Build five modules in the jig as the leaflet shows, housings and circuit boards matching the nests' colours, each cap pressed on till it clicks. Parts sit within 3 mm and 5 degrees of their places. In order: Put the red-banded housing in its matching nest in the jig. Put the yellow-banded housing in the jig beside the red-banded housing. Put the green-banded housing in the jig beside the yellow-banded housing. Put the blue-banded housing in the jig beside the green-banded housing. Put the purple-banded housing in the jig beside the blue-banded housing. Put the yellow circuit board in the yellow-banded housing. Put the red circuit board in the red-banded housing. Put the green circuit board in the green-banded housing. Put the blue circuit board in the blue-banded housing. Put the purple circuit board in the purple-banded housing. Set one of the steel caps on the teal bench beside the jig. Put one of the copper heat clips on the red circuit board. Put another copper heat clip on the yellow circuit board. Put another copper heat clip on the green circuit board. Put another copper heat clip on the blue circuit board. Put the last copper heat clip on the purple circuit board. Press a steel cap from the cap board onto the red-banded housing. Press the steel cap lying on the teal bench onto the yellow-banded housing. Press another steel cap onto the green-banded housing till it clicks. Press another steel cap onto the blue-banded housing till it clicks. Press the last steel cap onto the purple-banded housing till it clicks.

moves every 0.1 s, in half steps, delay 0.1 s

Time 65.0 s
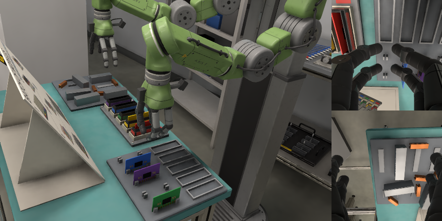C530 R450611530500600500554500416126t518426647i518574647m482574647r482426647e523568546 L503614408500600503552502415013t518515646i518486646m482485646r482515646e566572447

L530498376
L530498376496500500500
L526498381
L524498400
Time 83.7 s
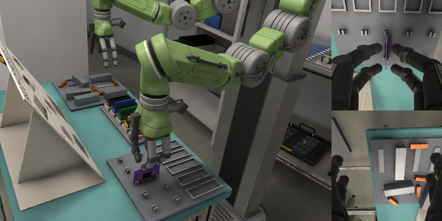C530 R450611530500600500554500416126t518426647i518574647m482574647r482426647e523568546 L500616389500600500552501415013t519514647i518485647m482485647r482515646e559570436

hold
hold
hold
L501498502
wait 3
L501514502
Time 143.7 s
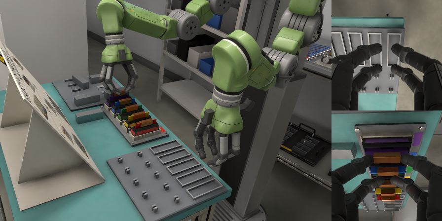C530 R474616471517595473585500553041t518472646i518529646m482515643r482486643e524574534 L538612390500600500552500414013t519514646i518485646m482485646r482515646e583575447

Rt500492500i500510501m500514503r500484503
Rt500494500i500509501m500511503r500488503
Rt500501500i500508500
R504494502t500502500i500501501m500504501r500496501
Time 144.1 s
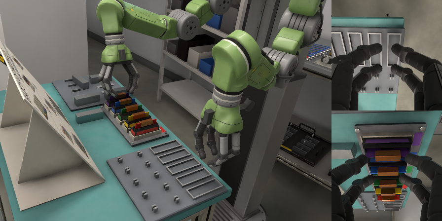C530 R474616471517595473585500553056t518464646i518537646m482530646r482470646e524574534 L538612390500600500552500414013t519514646i518485646m482485646r482515646e583575447

R504488502t500505500i500493500m500495499r500505499
R501480502t500512497i500478496m500482495r500518495
R501480502t500501500i500499500m500502500r500498500
R501488502t500500501i500499500m500504501r500496501
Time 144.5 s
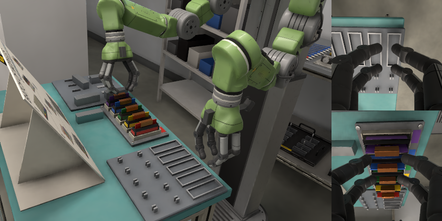C530 R475613471517595473585500553036t518473645i518525645m482521644r482479644e523573534 L538612390500600500552500414013t519514646i518485646m482485646r482515646e583575447

Rt500495502i500507502m500511503r500489503
Rr500495501
Rt500498500
R499498503t500503500i500497500m500496500r500503500
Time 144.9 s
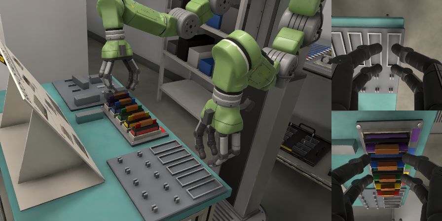C530 R475612471517595473585500553047t518469647i518532647m482531647r482469647e523573534 L538612390500600500552500414013t519514646i518485646m482485646r482515646e583575447

R488498515502498503500t500505500i500495500m500494500r500505500
R472498530505496504500t500505500i500495500r500505500
R445500551510494505500t500505500i500495500m500495500r500505500
R422498571515492509500t500502500i500498500m500497500r500502500
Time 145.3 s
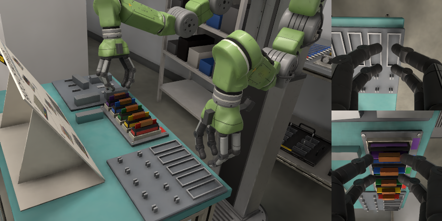C530 R468612478515596477583500556036t518474647i518526647m482525647r482474647e520570534 L538612390500600500552500414013t519514646i518485646m482485646r482515646e583575447

R409498584517488513500t500510497i500487496m500486495r500513496
R405498589519488514500t500502500i500498500m500499500r500502500
R405498589519488514500t500506499i500492498m500492498r500508498
R408500587517488515500t500497501i500504502m500506502r500496502
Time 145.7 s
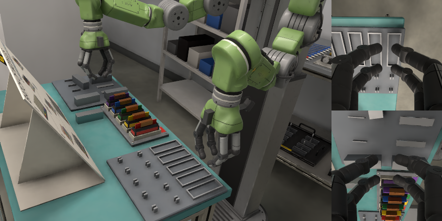C530 R447613497508599491578500563024t518480646i518520645m482519646r482481645e510564535 L538612390500600500552500414013t519514646i518485646m482485646r482515646e583575447

R422510575514490515500m500504501
R440520559512492511500
R465530534508496509500
R485534514
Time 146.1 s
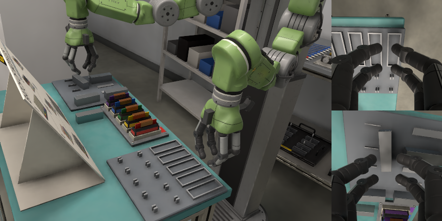C530 R432618510501600499574500567029t518478646i518523647m482522646r482478647e504564536 L538612391500600500552500414013t519514646i518485646m482485646r482515646e583575448

R498522504
hold
hold
hold
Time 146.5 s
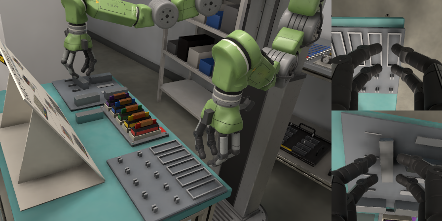C530 R432620510500600500574500567029t518478646i518523647m482522646r482478647e505566536 L538612391500600500552500414013t519514646i518485646m482485646r482515646e583575448

R503514501
R503528501500498500500
R501524502
R501514502500500500500
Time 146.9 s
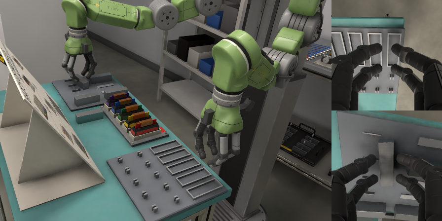C530 R432624510500600500573500568029t518478646i518523647m482522646r482477647e505567536 L538612391500600500552500414013t519514646i518485646m482485646r482515646e583575448

R504508502
R504502502
hold
hold
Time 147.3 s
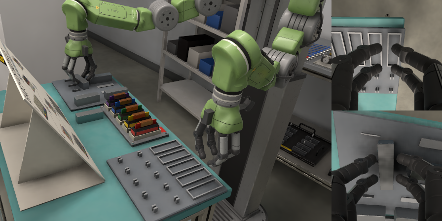C530 R432625510500600500574500568029t518478646i518523647m482522646r482478647e505568536 L538612391500600500552500414013t519514646i518485646m482485646r482515646e583575448

Rt500502500i500497500m500497500r500503500
Rt500504500i500495500m500495500r500505500
Rt500504500i500495500r500506500
Rt500504500i500495500m500495500r500506500
Rt500504500i500495500m500495500r500501500
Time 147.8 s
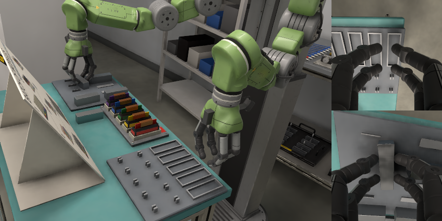C530 R432625510500600500574500568021t518481646i518519647m482518647r482482647e505568536 L538612390500600500552500414013t519514646i518485646m482485646r482515646e583575448

Rt500505498i500491497m500492497r500509496
Rt500517492i500474487m500474487r500528486
Rt500528485i500460475m500460475r500542474
R503496501t500531482i500457471m500457471r500544470
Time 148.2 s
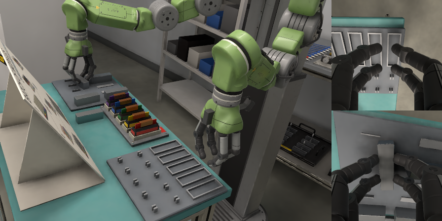C530 R432625510500600500574500568017t518483646i518516646m482516646r482484646e505568536 L538612391500600500552500414013t519514646i518485646m482485646r482515646e583575448

R503476501i500458472m500458472r500544471
R503452498500502500500
R511432488500508500500t500529484r500543472
R528426473500520500500
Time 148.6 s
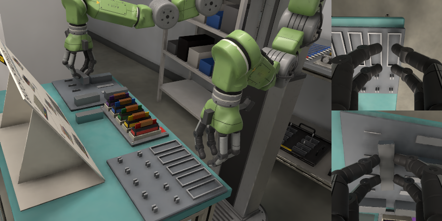C530 R433616509500600500575500566016t518484645i518516646m482516646r482484646e505564536 L538612391500600500552500414013t519514646i518485646m482485646r482515646e583575448

R549450447499538498500
R569478423498552497500
R582492410498562497500
R586498405496566498500
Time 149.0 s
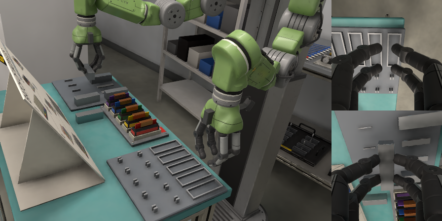C530 R447609493500600499594500534016t518484645i518516646m482516646r482484646e512565532 L538612391500600500552500414013t519514646i518485646m482485646r482515646e583575448

R589500405496566498500
R589500405496566498500
R589500405494566499500
R588498404496568500500
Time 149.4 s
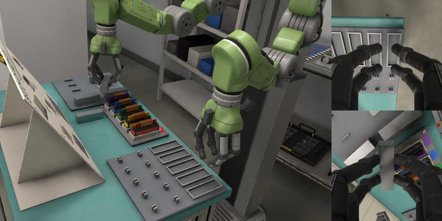C530 R466609472499600496599501484016t518484645i518516646m482516646r482484646e520571526 L538612390500600500552500414013t519514646i518485646m482485646r482515646e583575448

R588498404496568500500
R588498406496566500500
R588498406494566502500
R586498408494564502500
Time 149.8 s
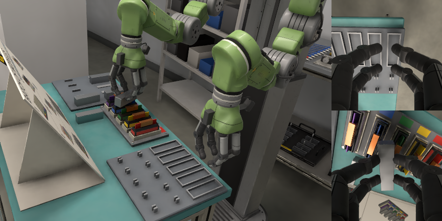C530 R485609451495600495578501437016t518484645i518516646m482516646r482484646e525574516 L538612390500600500552500414013t519514646i518485646m482485646r482515646e583575448

R570498424496554500500
R554500444497540499500
R532506468497524499500
R511512491
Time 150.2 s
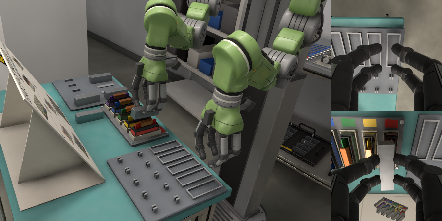C530 R497610437492600496554501416016t518484645i518516646m482516646r482484646e529574507 L538612390500600500552500414013t519514646i518485646m482485646r482515646e583575448

R503508501497502499500
hold
hold
hold
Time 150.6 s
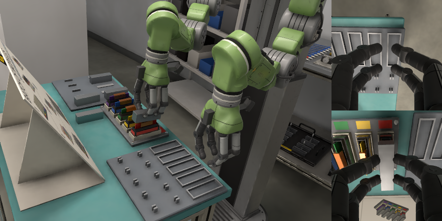C530 R498611437492600495553500415016t518484645i518516646m482516646r482484646e529575508 L538612390500600500552500414013t519514646i518485646m482485646r482515646e583575448

R500512504
R502522506497500499500
R502522506
R500516504
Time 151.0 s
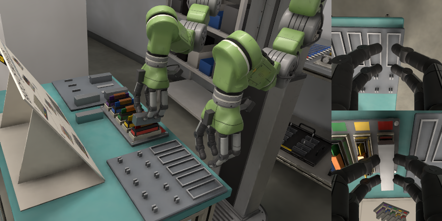C530 R498615437493600494553499416016t518484645i518516646m482516646r482484646e530577509 L538612390500600500552500414013t519514646i518485646m482485646r482515646e583575448

R499512503499500498500
R497508499501498497500
R497506499504500495500
R496506500506500491500
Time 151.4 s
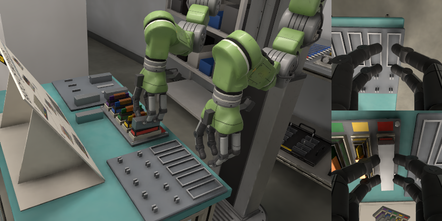C530 R497618437495600496554499416016t518484645i518516646m482516646r482484646e529577508 L538612390500600500552500414013t519514646i518485646m482485646r482515646e583575448

R497510502505500490500
R498514501503500493500
R500518504502500496500
R500524504
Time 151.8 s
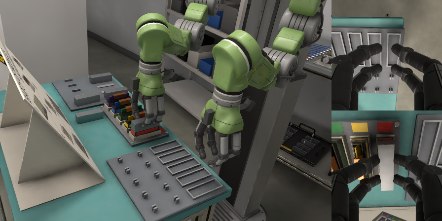C530 R497619437500600498554498416016t518484645i518516646m482516646r482484646e526575506 L538612391499600500552500414013t519514646i518485646m482485646r482515646e583575448

R500526504
R500522504
R500516504
R500508504
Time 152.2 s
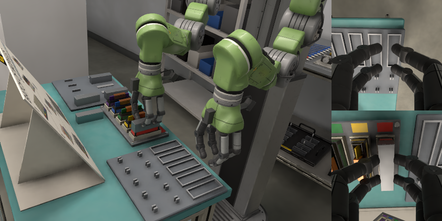C530 R497619437501600498554498416016t518484645i518516646m482516646r482484645e526575506 L538612391499600500552500414013t519514646i518485646m482485646r482515646e583575447

R500504504
R502500503
hold
hold
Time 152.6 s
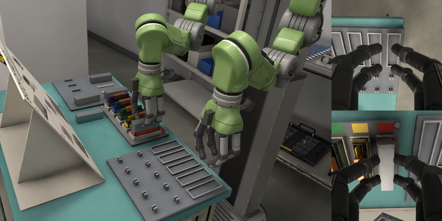C530 R497619437501600499554499416016t518484645i518516646m482516646r482484646e526575506 L538612390500600500552500414013t519514646i518485646m482485646r482515646e583575447

Rt500523489i500466481m500466481r500534481
Rt500508497i500487496m500487496r500513496
Rt500499500i500500501m500500501r500500501
Rt500499500i500501500m500501500r500499500
R500502504t500499499i500501499m500501499r500499499
Rt500499499i500501499m500502499r500499499
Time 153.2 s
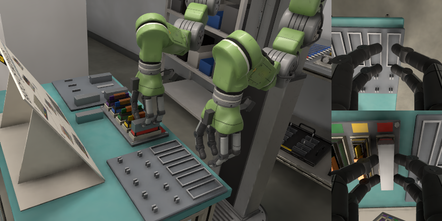C530 R497619437501600499554499416021t518482646i518518647m482518647r482482647e526575506 L538612390500600500552500414013t519514646i518485646m482485646r482515646e583575447

Rt500498500i500502500r500498500
hold
R502496503t500499500i500501500r500499500
R502480503t500501500
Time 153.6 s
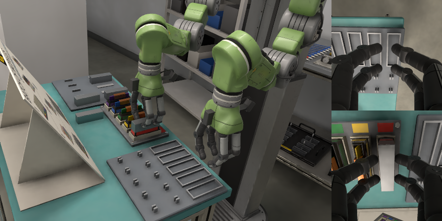C530 R497619437501600499554499416024t518480645i518520646m482520646r482480646e527575506 L538612390500600500552500414013t519514646i518485646m482485646r482515646e583575448

R499468503t500501500i500501500m500501500r500499500
R488472508t500499501i500502500m500502500r500498500
R472484515t500497501
R443492526r500498500
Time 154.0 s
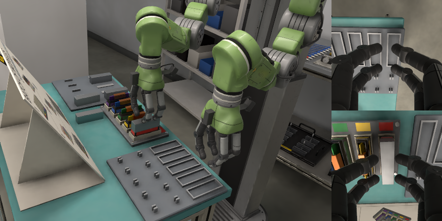C530 R495614438501600499554498416026t518480646i518521646m482521646r482479646e525573506 L538612390500600500552500414013t519514646i518485646m482485646r482515646e583575448

R417496536m500501501
R400498544501502502500
R392500547i500501500
R391500548
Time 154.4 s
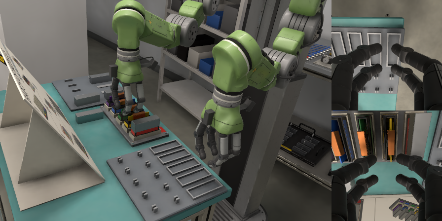C530 R476613445501600499553499415028t518478646i518522646m482523647r482477646e516571508 L538612390500600500552500414013t519514646i518485646m482485646r482515646e583575448

R397502547501500502500
R416516539
R438534530
R466538517
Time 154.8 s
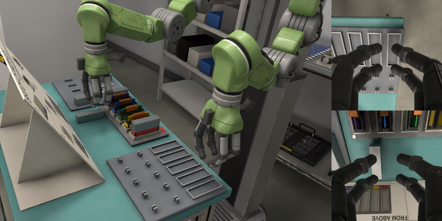C530 R455616454501600500553499415029t518478646i518523646m482523647r482477646e506568509 L538612390500600500552500414013t519514646i518485646m482485646r482515646e583575448

R490532506
R501518502
R504504502
hold
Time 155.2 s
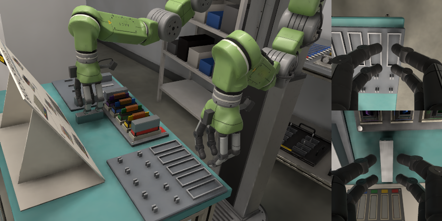C530 R452622455500600500553500415029t518478646i518523646m482523647r482477646e506570510 L538612390500600500552500414013t519514646i518485646m482485646r482515646e583575448

hold
R501514502
R498528501
R499526503
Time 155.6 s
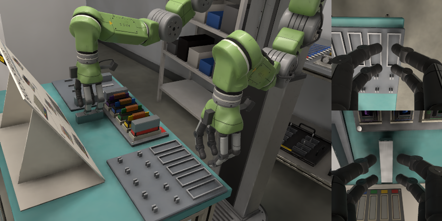C530 R452625455500600500553500415029t518478646i518523646m482523647r482477646e506570510 L538612390500600500552500414013t519514646i518485646m482485646r482515646e583575448

R501516502
hold
hold
hold
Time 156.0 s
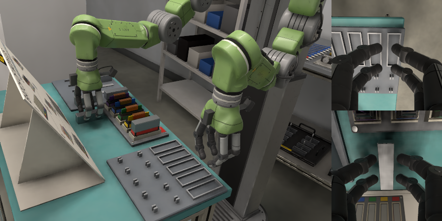C530 R452628455500600500553500415029t518478646i518523646m482523647r482477646e506571510 L538612390500600500552500414013t519514646i518485646m482485646r482515646e583575448

hold
Rt500502501i500498501m500497500r500502501
Rt500504501i500496501m500495500r500504501
Rt500504500i500495500m500494500r500504500
Rt500506500i500494500m500494500r500506500
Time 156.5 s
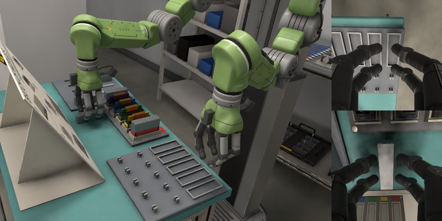C530 R452628455500600500553500415023t518481647i518520647m482519647r482480647e506571510 L538612390500600500552500414013t519514646i518485646m482485646r482515646e583575448

Rt500506500i500494500m500494500r500506500
Rt500501499i500498499m500497499r500502499
Rt500513494i500480491m500480491r500519491
Rt500525487i500464480m500464479r500535480
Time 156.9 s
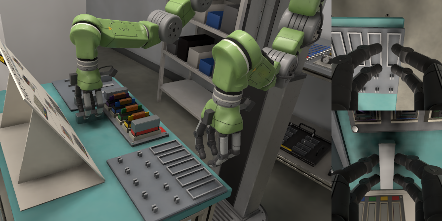C530 R452628455500600500553500415018t518483646i518517646m482516647r482483646e506571510 L538612390500600500552500414013t519514646i518485646m482485646r482515646e583575448

R501496502t500532481i500456470m500456469r500544470
R501476502i500457471m500456470r500543471
R504452502m500457471r500543473
R519428500499500503500i500457472r500542473
